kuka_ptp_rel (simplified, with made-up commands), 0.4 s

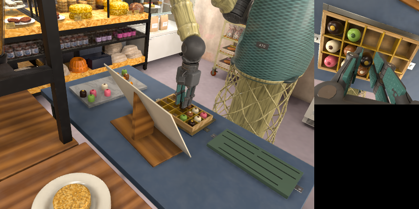R joints 125 26 37 110 -67 -50 67, 692 -123 70, 0 0 -100, -12 -99 0, 25. Torso joints 658. Camera 1456 271 586, -69 -48 -54, -61 78 10

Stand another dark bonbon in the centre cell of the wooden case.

PTP_REL {A1 -0.64, A2 -0.36, A3 -0.49, A4 -0.20, A5 -0.45, A6 0.83, A7 0.21}
GRIP(22.0)
